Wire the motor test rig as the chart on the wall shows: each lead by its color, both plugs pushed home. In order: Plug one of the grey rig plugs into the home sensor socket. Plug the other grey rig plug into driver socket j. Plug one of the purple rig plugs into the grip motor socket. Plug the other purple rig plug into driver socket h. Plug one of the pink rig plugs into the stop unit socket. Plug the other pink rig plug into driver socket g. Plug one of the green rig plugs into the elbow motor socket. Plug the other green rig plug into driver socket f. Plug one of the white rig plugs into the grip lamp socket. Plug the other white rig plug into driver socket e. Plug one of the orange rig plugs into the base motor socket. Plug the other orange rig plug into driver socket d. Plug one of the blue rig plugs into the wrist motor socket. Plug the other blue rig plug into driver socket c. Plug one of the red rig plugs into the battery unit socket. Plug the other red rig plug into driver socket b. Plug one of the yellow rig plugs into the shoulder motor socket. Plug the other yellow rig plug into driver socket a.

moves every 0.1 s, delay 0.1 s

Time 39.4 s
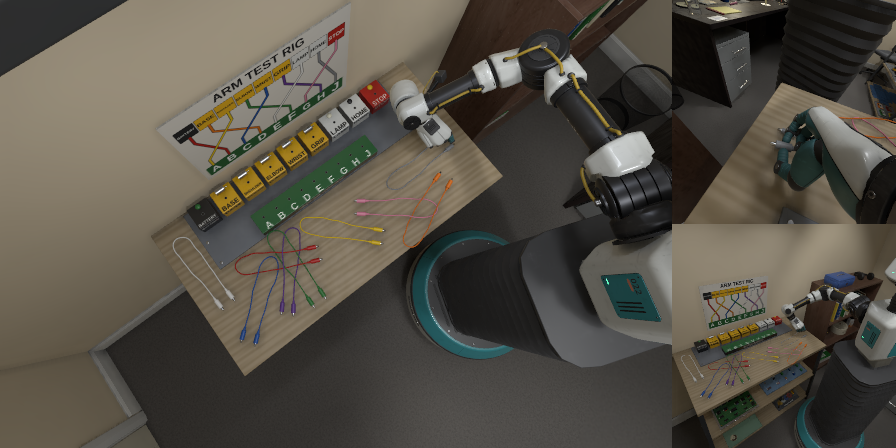C579 R580764372533590528564500423000t518535606i518558607m507544564r491541558l479541552e610675374

Rm500501499r499501499l500501499
Rt500504498
Rr500502499
R499494491500498500500
R494489477499493500500
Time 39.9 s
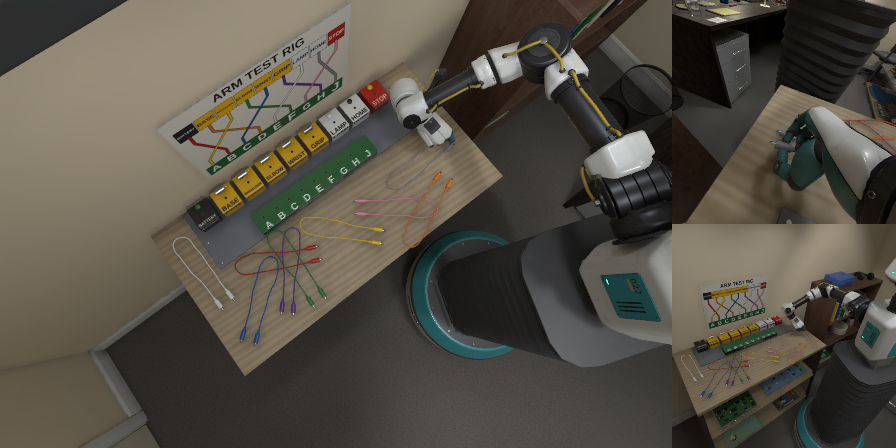C579 R580764372533590527564500423002t518535606i518558607m507545563r490543556l478542551e609675374

R485481463499490502500
R475472454500489506500
R468464453500492510500i501495498
R465459456500495512500t501506497i501494497
R464454461499497513500t501507497
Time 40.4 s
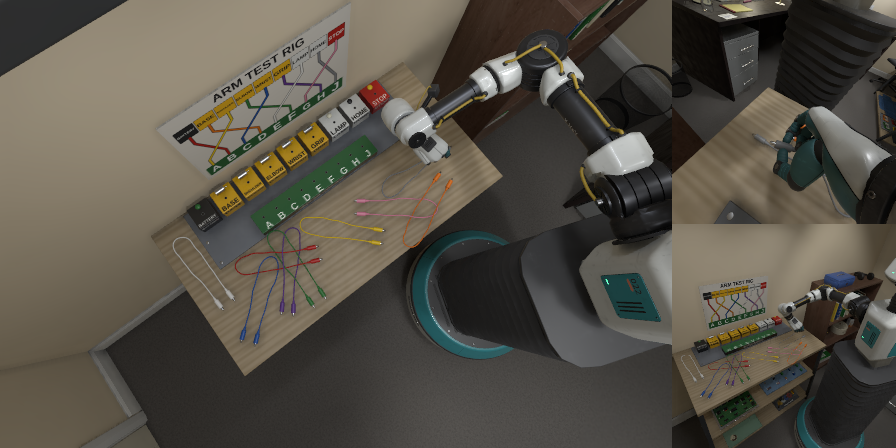C579 R567751353519593531575506434002t518535606i518558607m507545563r490543556l478542551e608681373

R466451465498499514500t501508496i502493496
R468448467497502515500t501509496i502492496
R471445468497504516500t501510495i502491495
R474443470496505516500
R477441471494505515500t501510495i501490494
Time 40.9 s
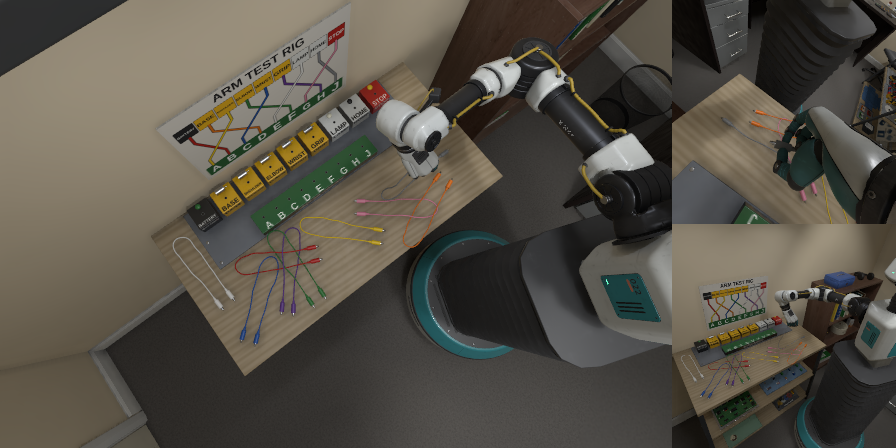C579 R550725335495596528570524433001t519536606i520558607m507545563r490543556l478542551e602681370

R480438472492506515500
R484437473491507515500
R487436474489508514500
R490436474486508513500
R491440476486508511500
